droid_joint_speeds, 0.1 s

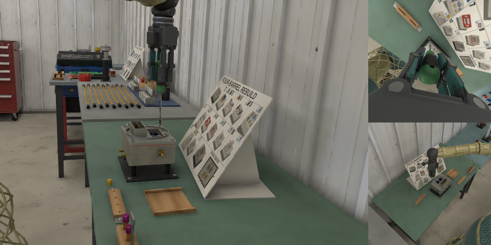R joints 115 9 79 88 -65 -85 18, 690 189 272, 0 -1 -100, 85 -53 0, 31. Torso joints 587. Base. Camera 1010 -857 413, -21 94 -26, 97 24 6

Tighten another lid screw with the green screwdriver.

[-0.22, 0.05, 0.26, 0.00, -0.23, -0.19, -1.89, 1.00, 0.003, 0.000, 0.000, 0.00]
